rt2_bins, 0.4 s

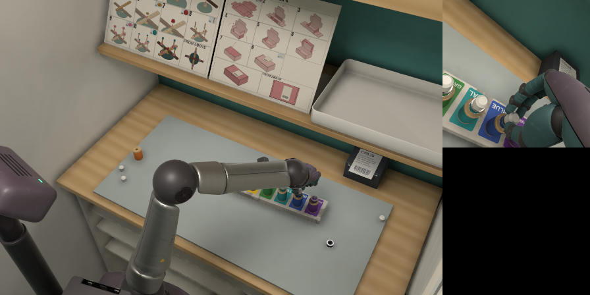R 528 -311 108, 2 2 -100, 98 -21 2, 10, tips 15 34 123, 24 57 125, 6 59 125, -10 43 56, -22 42 51. Base. Camera -416 -421 1277, 65 24 -72, 31 -95 -4

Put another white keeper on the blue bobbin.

0 128 128 131 128 128 128 231 128 119 131 129 133 130 128 134 131 128 128 128 128 128 128 128 128 128
